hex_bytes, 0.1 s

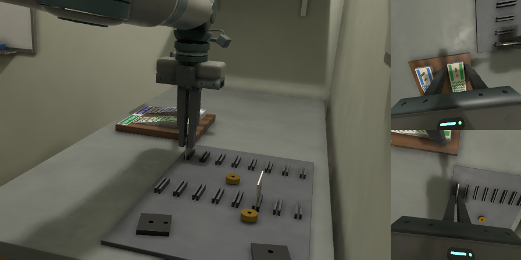R 0 288 837, 0 100 0, 96 0 -28, 8. L -5 290 1028, 0 100 0, -26 0 -96, 61. Base. Camera 338, 2 30 95, 100 -6 0

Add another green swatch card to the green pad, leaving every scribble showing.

800800800800800800FF480080080080080080080E800800800
